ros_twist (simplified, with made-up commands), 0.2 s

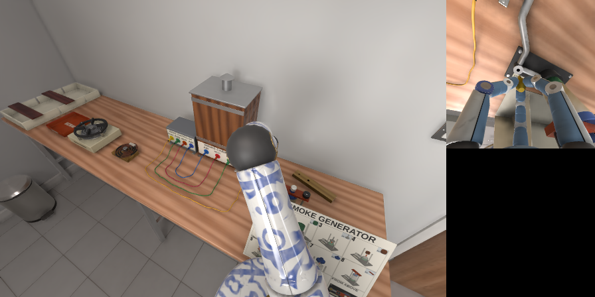R 524 2 905, -4 -10 -99, -46 -88 10, 11, tips 0 -12 145, 11 7 146, -13 7 146. Base. Camera 23 156 1608, 73 4 -69, 6 -100 0

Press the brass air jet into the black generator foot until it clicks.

twist: {linear: {x: -0.002, y: 0.000, z: -0.028}, angular: {x: 0.00, y: 0.00, z: -0.04}}
gripper: {position: 0.029}
thumb: {thumb_x: 0.000, thumb_y: 0.000, thumb_z: 0.000}
index: {index_x: 0.000, index_y: 0.000, index_z: 0.000}
middle: {middle_x: 0.000, middle_y: 0.000, middle_z: 0.000}
cmd_vel: {linear: {x: 0.000, y: 0.000}, angular: {z: 0.00}}
